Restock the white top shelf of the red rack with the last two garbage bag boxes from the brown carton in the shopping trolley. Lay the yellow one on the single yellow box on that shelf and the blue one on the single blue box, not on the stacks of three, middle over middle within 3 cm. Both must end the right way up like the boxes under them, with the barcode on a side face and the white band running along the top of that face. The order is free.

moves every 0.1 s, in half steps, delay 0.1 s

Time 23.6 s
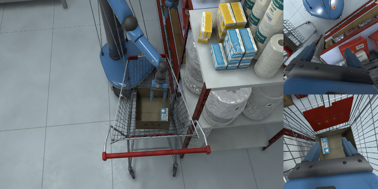C562 R512900454489583445401493509070e470816540 L539873613500600500564500577094e493838675

R500550500e506532492 L500550500e498540504
R500548500e506530492 L500548500e498540504
R500540500e501536498 L499540502e499540502
R500536500e500540500 L499536502e500540500
R499538502e500540500 L499538502e500540500
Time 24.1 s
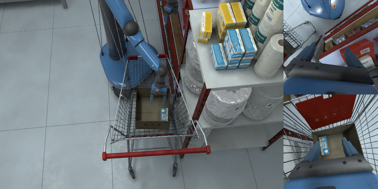C562 R512914454489583445401493509070e471828539 L539887613500600500564500577094e493851676

R499538502e500540500 L500538500e500540500
R500540500e501538498 L500538500e500540500
R500538500e500540500 L500538500e500540500
R500538500e500538500 L500540500e500540500
R500538500e500538500 L500538500e500540500
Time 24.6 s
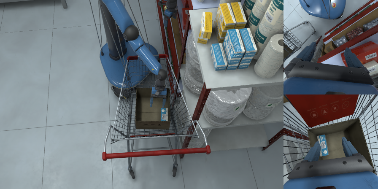C562 R512923454489583445401493509070e471837539 L539896614500600500564500577094e493859676

R500538500e501538498 L498538499e500540500
R499536502e499540502 L498536499e500540500
R500538500e500538500 L500536500e500538500
R500538500e501538498 L500538500e500540500
R500536500e500540500 L500538500e500540500
